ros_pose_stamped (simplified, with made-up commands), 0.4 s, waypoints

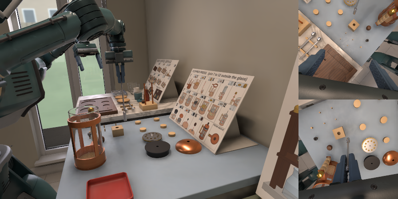R 437 133 258, 1 1 -100, 100 -9 1, 5. L 324 342 309, 21 -36 -91, -86 -50 0, 98. Base. Camera 326 -680 367, 26 93 -24, 96 -29 -6
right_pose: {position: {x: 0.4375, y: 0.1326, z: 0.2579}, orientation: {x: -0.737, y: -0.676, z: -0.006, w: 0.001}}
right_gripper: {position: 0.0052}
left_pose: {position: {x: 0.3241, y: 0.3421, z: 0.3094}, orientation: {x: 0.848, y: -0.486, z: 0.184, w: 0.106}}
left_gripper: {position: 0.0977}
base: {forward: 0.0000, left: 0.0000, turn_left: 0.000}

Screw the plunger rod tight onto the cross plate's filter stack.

right_pose: {position: {x: 0.4989, y: 0.0793, z: 0.2567}, orientation: {x: -0.532, y: -0.847, z: -0.004, w: -0.001}}
right_gripper: {position: 0.0000}
left_pose: {position: {x: 0.3243, y: 0.3420, z: 0.3094}, orientation: {x: 0.846, y: -0.488, z: 0.184, w: 0.109}}
base: {forward: -0.0002, left: 0.0000, turn_left: 0.000}
